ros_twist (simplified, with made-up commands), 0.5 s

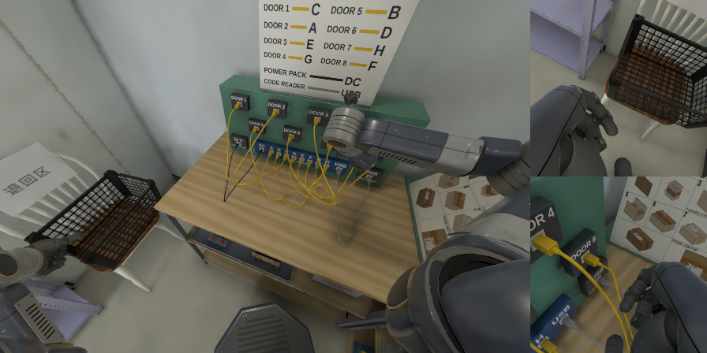R 494 -357 263, 53 -8 -84, -28 -96 -9, 14, tips 17 26 106, 17 68 108, 6 43 74, -10 40 66, -22 39 60. L 392 471 173, 71 -23 -66, 10 -91 41, 14, tips 17 -27 107, 17 -68 108, 7 -43 74, -10 -40 66, -22 -39 59. Base. Head -9 48. Camera 111 -13 648, 66 -11 -74, -16 -99 0

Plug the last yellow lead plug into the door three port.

right_twist: {linear: {x: -0.158, y: -0.162, z: -0.126}, angular: {x: 0.39, y: -0.37, z: 0.18}}
right_gripper: {position: 0.015}
right_thumb: {thumb_x: 0.000, thumb_y: 0.000, thumb_z: 0.000}
right_index: {index_x: 0.000, index_y: 0.000, index_z: 0.000}
right_middle: {middle_x: 0.000, middle_y: 0.000, middle_z: 0.000}
right_ring: {ring_x: 0.000, ring_y: 0.000, ring_z: 0.000}
right_little: {little_x: 0.000, little_y: 0.000, little_z: 0.000}
left_twist: {linear: {x: -0.001, y: -0.002, z: 0.001}, angular: {x: 0.00, y: 0.00, z: 0.00}}
left_gripper: {position: 0.014}
left_thumb: {thumb_x: 0.000, thumb_y: 0.000, thumb_z: 0.000}
left_index: {index_x: 0.000, index_y: 0.000, index_z: 0.000}
left_middle: {middle_x: 0.000, middle_y: 0.000, middle_z: 0.000}
left_ring: {ring_x: 0.000, ring_y: 0.000, ring_z: 0.000}
left_little: {little_x: 0.000, little_y: 0.000, little_z: 0.000}
cmd_vel: {linear: {x: 0.000, y: 0.000}, angular: {z: 0.000}}
head: {pan: 0.00, tilt: 0.00}
